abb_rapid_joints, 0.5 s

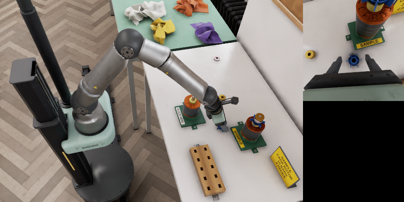R joints 13 30 -8 103 23 19 153, 632 -189 46, 49 -10 -87, -21 -98 0, 74. Torso joints 440. Base. Camera 176 -701 976, 14 60 -79, 97 -23 0
MoveAbsJ [12.6,29.5,-8.3,102.9,23.3,19.4,153.1], vmax, fine, tool0;
g_MoveTo 73.8;
Set_torso [439.8];
Set_base [0.0,0.0,0.0];

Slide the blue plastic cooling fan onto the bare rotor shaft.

MoveAbsJ [13.7,31.0,-6.8,103.6,24.4,17.1,151.7], vmax, fine, tool0;
Set_base [0.0,0.1,0.0];
